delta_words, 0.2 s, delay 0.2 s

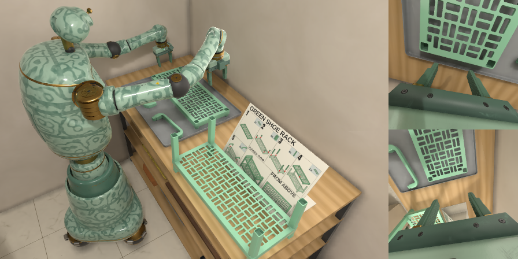R 102 757 1159, 8 100 4, 85 -9 52, 70. L -190 944 1637, 8 100 5, -85 9 -52, 70. Base. Camera 1825, -1 68 73, 100 1 0

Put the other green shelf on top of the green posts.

R down 76 away 1 L left 2 down 21 away 1 ccw 1 B500500500
